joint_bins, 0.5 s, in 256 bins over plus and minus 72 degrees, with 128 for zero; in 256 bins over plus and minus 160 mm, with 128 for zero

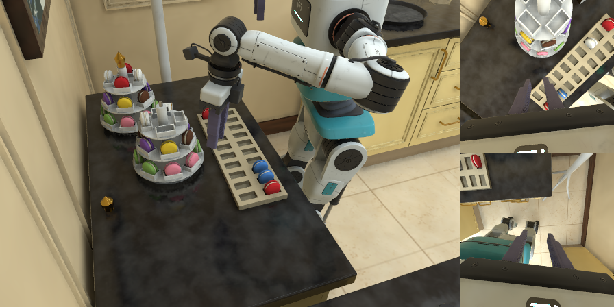R joints 134 52 -88 134 -45 97 -95, 240 -179 249, 0 0 -100, 0 -100 0, 50. L joints 119 76 -105 102 -80 94 -1, 438 412 165, 12 -6 -99, -45 -89 0, 31. Torso joints 391. Base. Camera 472 1120 707, -7 -76 -64, -99 10 -1

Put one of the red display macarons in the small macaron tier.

128 128 128 128 128 128 128 100 125 149 128 150 120 133 164 62 128 128 128 128
